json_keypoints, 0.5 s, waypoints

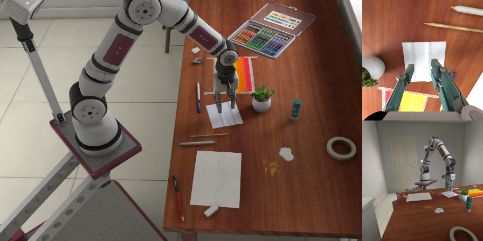R 755 -199 56, 0 0 -100, -86 50 0, 40. Camera -1 -1014 1162, 38 57 -73, 78 -62 -7
{"arm": {"points": [755.5, -198.6, 176.0, 781.4, -214.3, 56.1, 729.6, -184.0, 55.9]}}

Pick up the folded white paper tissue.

{"arm": {"points": [755.5, -199.5, 168.5, 781.7, -214.5, 48.5, 729.1, -185.6, 48.4]}}
